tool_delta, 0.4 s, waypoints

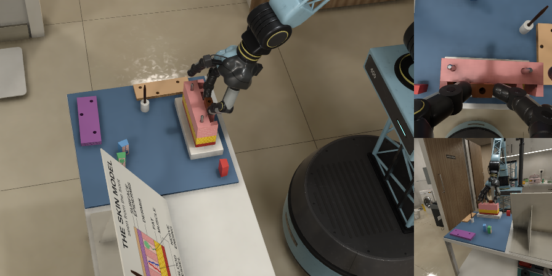R 104 1273 1099, -41 91 -6, -23 -4 97, 25, tips 0 -27 175, 30 94 176, 0 22 178, -30 95 176. Camera 2237, 6 79 61, 100 -7 0

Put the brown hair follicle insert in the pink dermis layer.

R501500500500500500504t500497500i500500500m500502500r500500500
